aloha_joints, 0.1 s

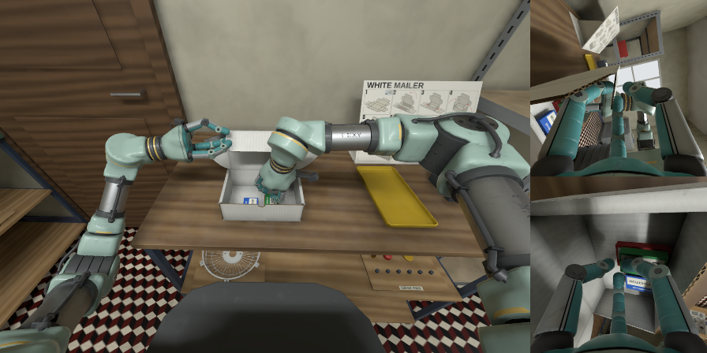R joints 97 21 -96 108 -130 90 96, 516 -12 49, 31 14 -94, -80 57 -18, 13, tips 0 -15 147, 12 6 145, -13 8 146. L joints 41 28 -9 100 -95 78 -48, 550 110 209, 26 -97 3, 26 10 96, 16, tips 0 16 147, 14 -8 147, -12 -9 147. Torso joints 250. Base. Head 1 42. Camera 107 2 473, 75 1 -67, 1 -100 0
[0.714, 0.492, -0.162, 1.738, -1.663, 1.360, -0.833, 0.11, 0.000, 0.016, 0.147, 0.014, -0.008, 0.147, -0.012, -0.009, 0.147, 1.691, 0.371, -1.672, 1.879, -2.265, 1.572, 1.683, 0.09, 0.000, -0.015, 0.147, 0.012, 0.006, 0.145, -0.013, 0.008, 0.146, 0.250, 0.000, 0.000, 0.000, 0.011, 0.726]

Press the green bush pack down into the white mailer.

[0.731, 0.495, -0.170, 1.723, -1.660, 1.376, -0.785, 0.00, 0.000, 0.016, 0.146, 0.006, -0.003, 0.142, -0.010, -0.014, 0.146, 1.675, 0.370, -1.684, 1.879, -2.272, 1.568, 1.688, 0.28, 0.000, -0.015, 0.146, 0.045, 0.027, 0.153, -0.013, 0.008, 0.147, 0.249, 0.000, 0.000, 0.000, 0.011, 0.726]
